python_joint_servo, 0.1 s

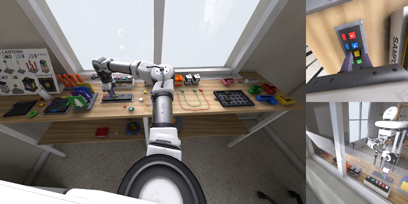R joints 2 102 -98 79 -76 84 -26, 710 368 35, -1 1 -100, 98 20 -1, 27. Torso joints 586. Base. Camera 248 12 526, 66 10 -74, 16 -99 0
arm.servo_j([0.027, 1.779, -1.712, 1.383, -1.326, 1.468, -0.446])
arm.gripper.move(0.027)
torso.move(0.586)
base.move(0.000, 0.000, 0.000)

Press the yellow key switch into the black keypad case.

arm.servo_j([0.062, 1.809, -1.690, 1.416, -1.303, 1.487, -0.413])
